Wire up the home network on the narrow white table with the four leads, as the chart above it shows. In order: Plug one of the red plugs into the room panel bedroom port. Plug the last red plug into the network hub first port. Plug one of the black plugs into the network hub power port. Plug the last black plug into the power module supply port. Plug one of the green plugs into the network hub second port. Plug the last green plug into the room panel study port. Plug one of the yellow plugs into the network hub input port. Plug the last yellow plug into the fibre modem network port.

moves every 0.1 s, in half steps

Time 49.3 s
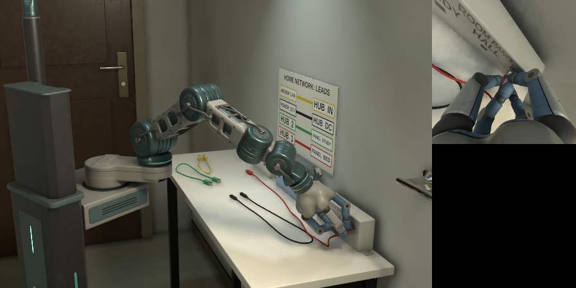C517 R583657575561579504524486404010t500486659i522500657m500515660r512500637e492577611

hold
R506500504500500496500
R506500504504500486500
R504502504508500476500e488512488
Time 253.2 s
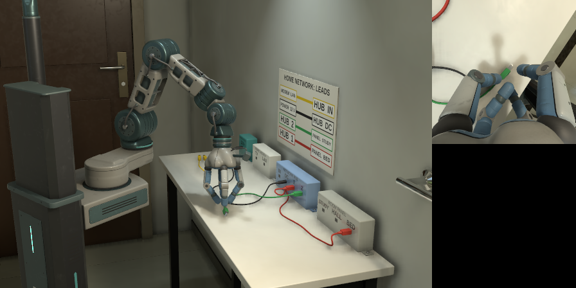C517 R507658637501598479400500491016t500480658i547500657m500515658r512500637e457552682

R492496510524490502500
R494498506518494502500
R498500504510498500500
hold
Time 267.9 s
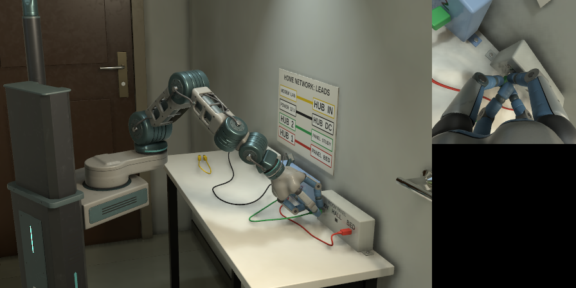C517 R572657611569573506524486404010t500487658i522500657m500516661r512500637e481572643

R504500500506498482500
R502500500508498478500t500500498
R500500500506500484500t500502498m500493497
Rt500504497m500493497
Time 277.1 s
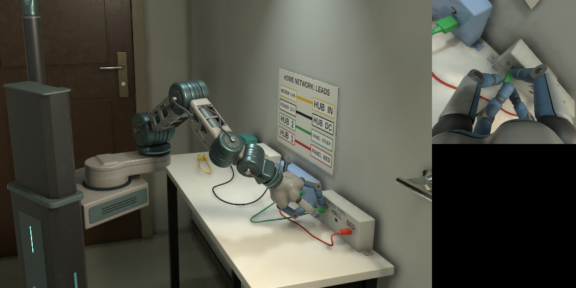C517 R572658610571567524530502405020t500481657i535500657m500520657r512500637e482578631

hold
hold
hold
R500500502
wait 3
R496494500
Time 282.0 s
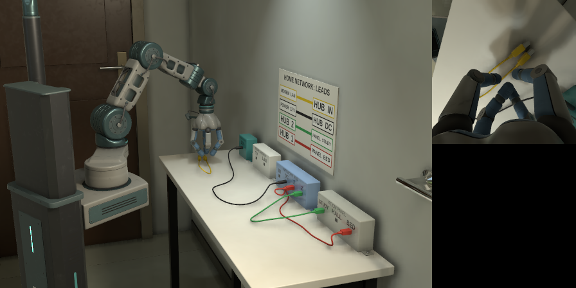C517 R492657755501600493599500513021t500480657i535500657m500520657r512500637e440557723

hold
hold
hold
hold
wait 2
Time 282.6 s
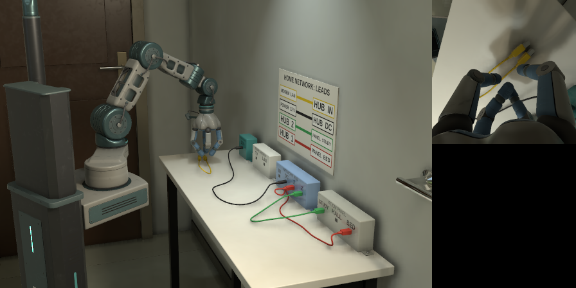C517 R492657755501600493599500513017t500480657i548500657m500516657r512500637e440557723

hold
hold
R494502496488500498500
R488504494476500496500
R482506494470500496500
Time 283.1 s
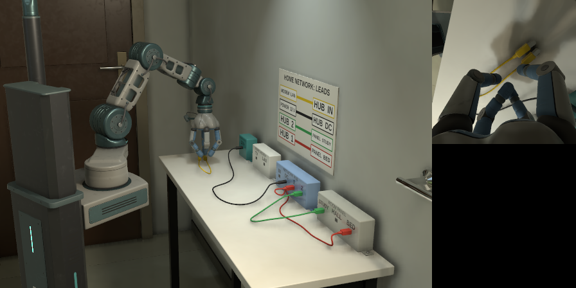C517 R490657754503598482599500513017t500480657i548500657m500516657r512500637e439559726

R482510492470502496500
R488514496476502496500
R494516502482500498500
R496512506
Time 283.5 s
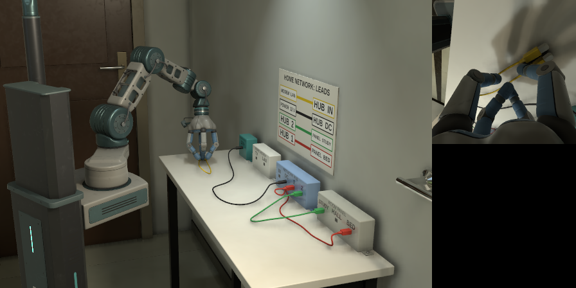C517 R488660753504594467599500512017t500480657i548500657m500516657r512500637e439563734

R494508508496500500500
R490504510
R490502512
R490500514
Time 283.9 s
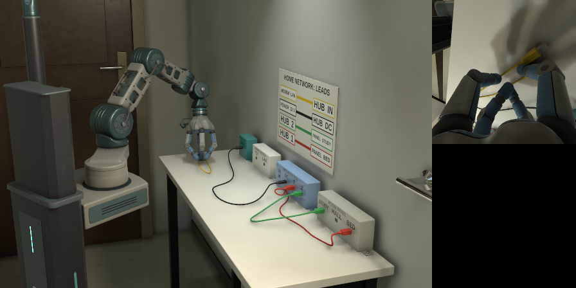C517 R486661755504594466599500512017t500480657i547500657m500516657r512500637e439564736

R488500512
R484500508
R480500506
R476500504
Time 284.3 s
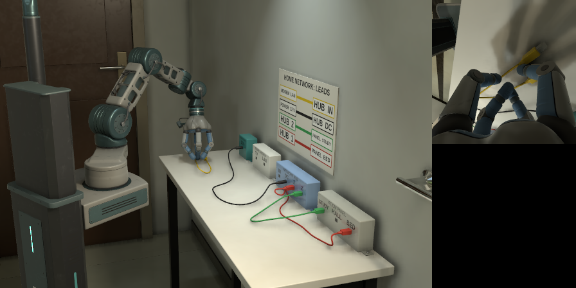C517 R482661757504594466599500512017t500480657i547500657m500516657r512500637e437564737

R476500502
R478496500
R482492498506500500500
R494484498518500502500
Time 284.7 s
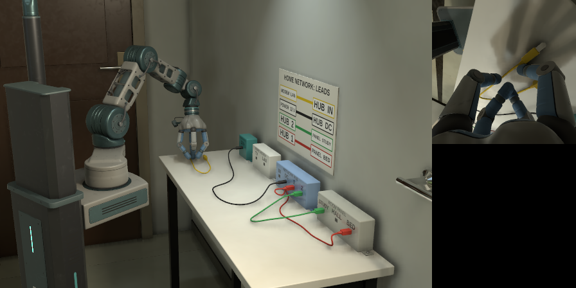C517 R478660757504595470599499512017t500480657i547500657m500516657r512500637e433562735

R510476498528498504500
R526484510532496506500
R534498524534494506500
R538506532534492506500
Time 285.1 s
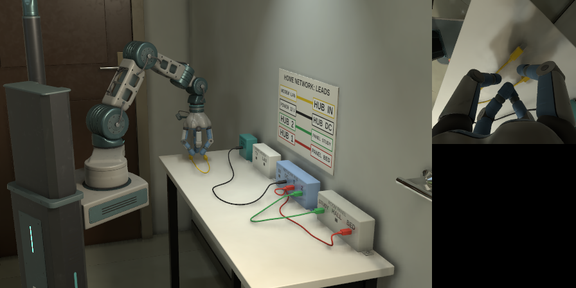C517 R483658761501600492599500516017t500480657i547500657m500516657r512500637e434558726

R538506532532490506500
R534506530530492506500
R528506524526494504500
R516504514516496502500
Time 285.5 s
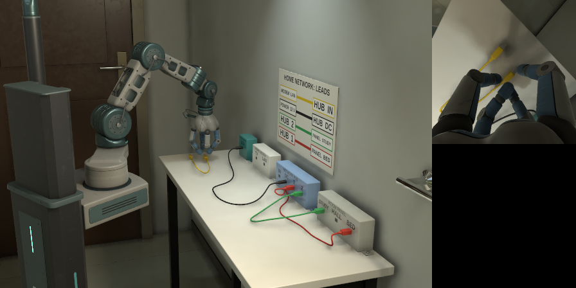C517 R490659768498599512598500521017t500480657i547500657m500516657r512500637e441558722

R506502504
hold
hold
hold
hold
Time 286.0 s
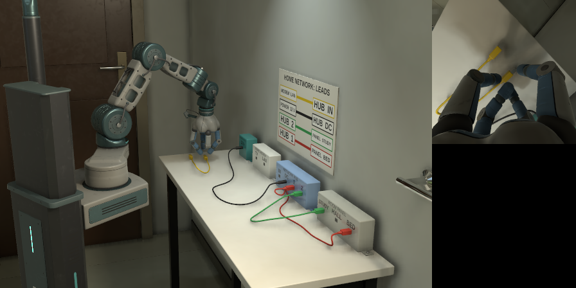C517 R490659768497599513598500521017t500480657i547500657m500516657r512500637e442558722

R502508504502502500500
R504518506
R502522504500502502500e508518510
R500520504e504514508
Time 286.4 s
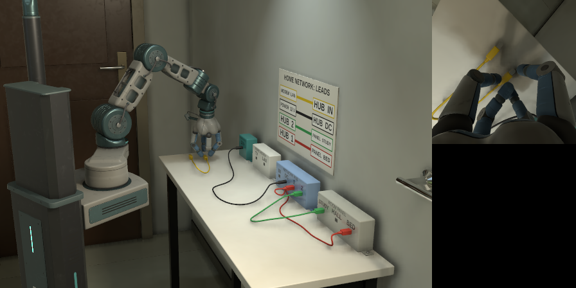C517 R491662769497599514598500520017t500480657i547500657m500516657r512500637e443560723

R496516502
R496512498
R494504498
R492498498
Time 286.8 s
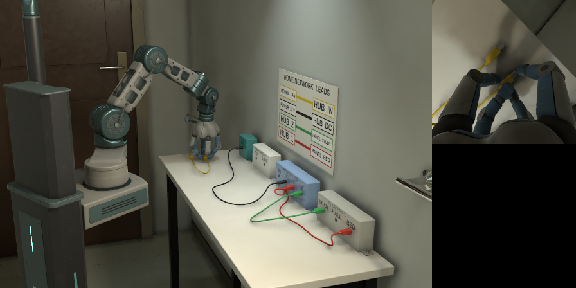C517 R489665769497599514598500520017t500480657i547500657m500516657r512500637e444561723

R490496498
R490496498
R490494498
R490494498
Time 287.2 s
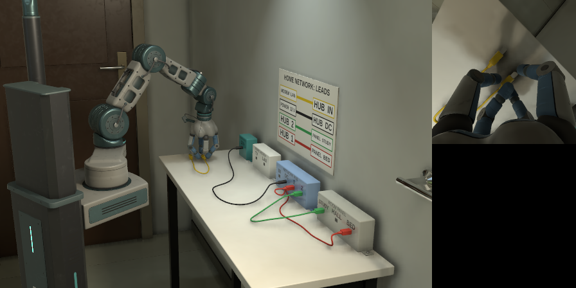C517 R487664768497599514598500520017t500480657i547500657m500516657r512500637e442560723

R490496498
R490496498
R490498498
R488498498m500499501
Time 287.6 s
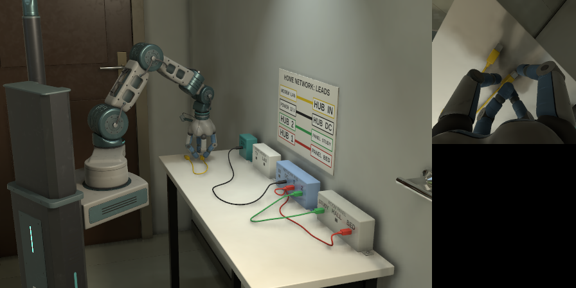C517 R485663768497599514598500520017t500480657i547500657m500516657r512500637e440559722

R490498498m500498501
R492498498m500498501
hold
hold
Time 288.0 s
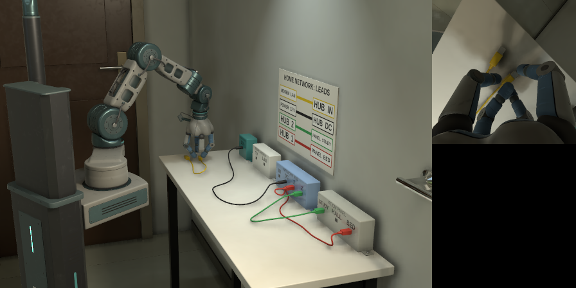C517 R483663768497599514598500520015t500480657i547500657m500515658r512500637e438558722

R500500500m500500499
Rm500501498
Ri489500500m500503498
Ri485500500m500502499
Rm500501500
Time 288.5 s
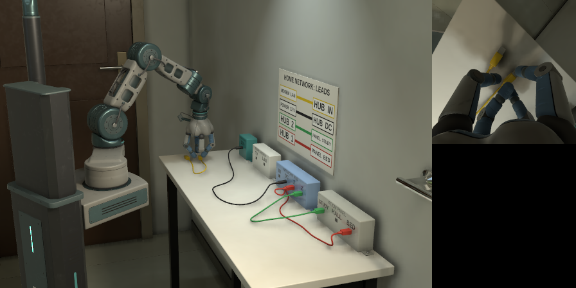C517 R483663768497599514598500520017t500480657i540500657m500516656r512500637e438558722

Rm500499501
Rm500499501
hold
hold
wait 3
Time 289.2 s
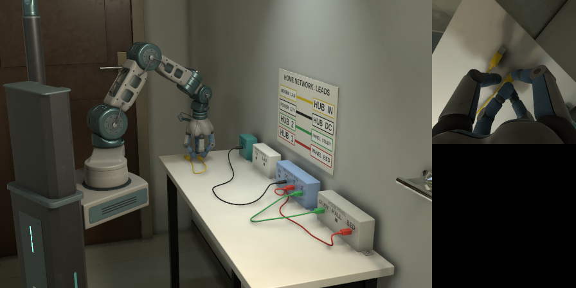C517 R483663768497599514598500520016t500480657i533500657m500516657r512500637e438558722

R500500504496512498500
R498500508492522498500
R498500510482520498500
R500500508476512498500
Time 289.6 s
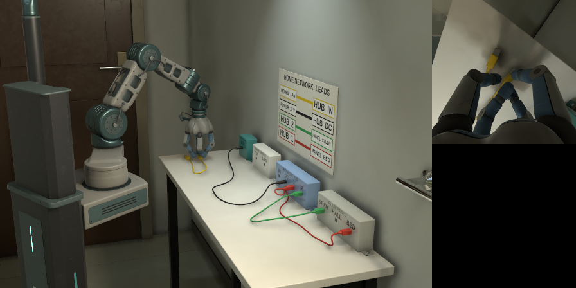C517 R483663769499600505600500508016t500480657i533500657m500516657r512500637e437559724

R502500506476498498500
R504500504482486498500
R506502502490480498500
R506504502500476500500
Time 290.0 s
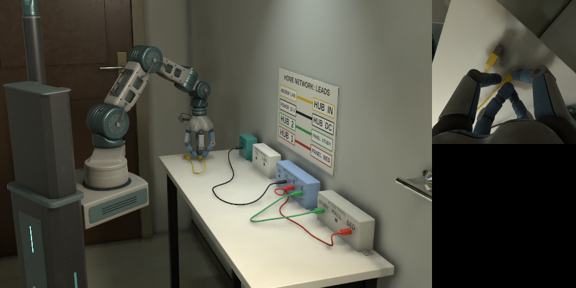C517 R484663769501600494598500518016t500480657i532500657m500516657r512500637e438562730

R504508500512484502500i500500501
R504512498522494504500
R502514496524500506500i502500501
R502514498520500506500i503500502
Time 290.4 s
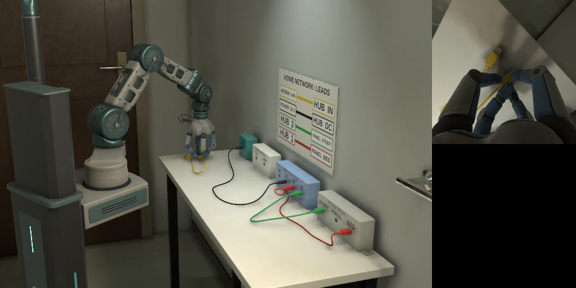C517 R485664770498600509597500523016t500480657i532500657m500516657r512500637e440560726

R500512498512500504500i504500502
Ri503500502
hold
Ri502500501
Rt500506500i503500501m500496500
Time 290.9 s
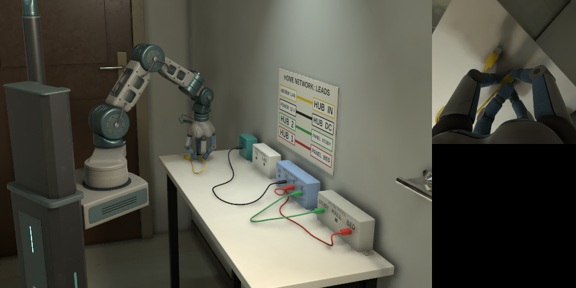C517 R485665770497599513597500524016t500480657i534500658m500516657r512500637e441560724

hold
hold
Rt500506499m500495499
Rt500509499i503500502m500494499
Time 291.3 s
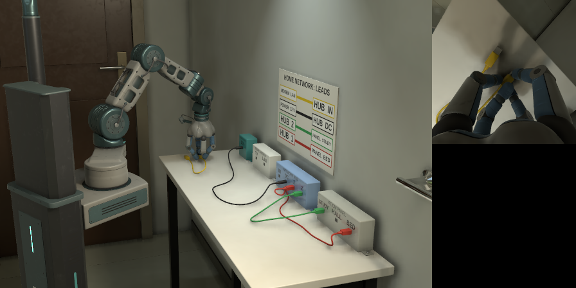C517 R485665770497599513597500523011t500484658i535500659m500514658r512500637e441560724

Rt500510498m500493498
Rt500511497m500492497
Rt500511494i501500500m500490495
Rt500510493i501500500
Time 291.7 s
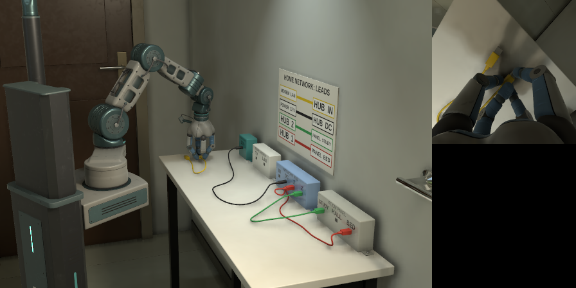C517 R485665769497599513597500524010t500486659i538500660m500515660r512500637e441560724

hold
hold
hold
hold
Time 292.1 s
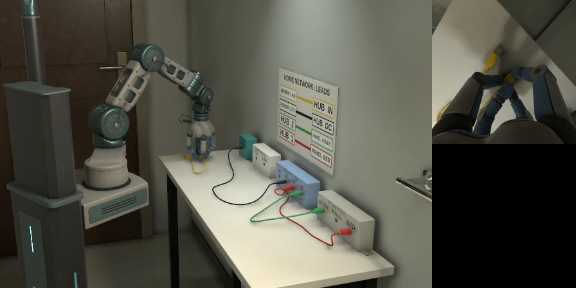C517 R485665770497599513597500524009t500486658i539500660m500514659r512500637e441560724

R500502500506502502500t500501499i501500500
R500500498512502502500i502500501
R502496496520500504500t500502499
R500490496526500506500t500505498
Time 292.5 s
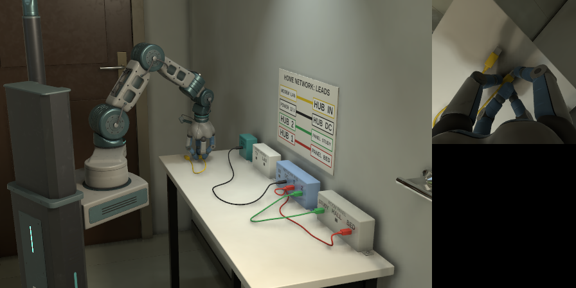C517 R485665769495598521597500523011t500483658i540500661m500513658r512500637e441559721

R502486496528500508500t500508497
R502486496528500508500t500511495
R502486496530500508500
R502486494528500506500
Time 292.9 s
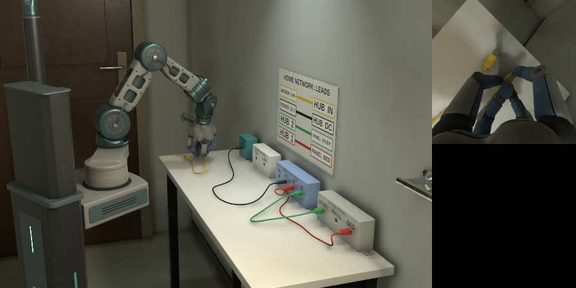C517 R485662769491592538597500523010t500485658i541500661m500514659r512500637e445557714

R502490496522500504500
R500494498516500504500t500501500
Rm500490496
hold
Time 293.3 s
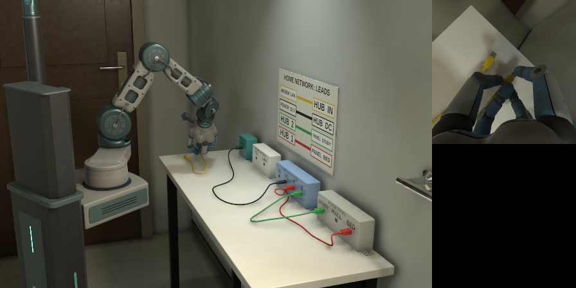C517 R485660769488585551597500523011t500484659i541500661m500514659r512500637e448557710

R500500500502498500500t500504498
Rt500506496
Rt500509495
hold
